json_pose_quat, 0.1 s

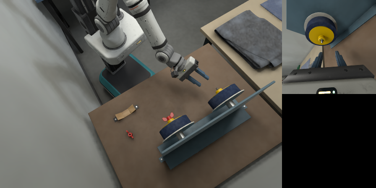R 684 74 961, 87 24 -43, -21 -61 -77, 42. Camera 804 -323 1729, -34 18 -92, 69 71 -12
{"arm": {"position": [0.684, 0.074, 0.961], "rotation": [0.319, -0.787, 0.308, -0.430], "gripper": 0.042}}

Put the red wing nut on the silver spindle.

{"arm": {"position": [0.664, 0.048, 0.950], "rotation": [0.239, -0.826, 0.304, -0.411]}}
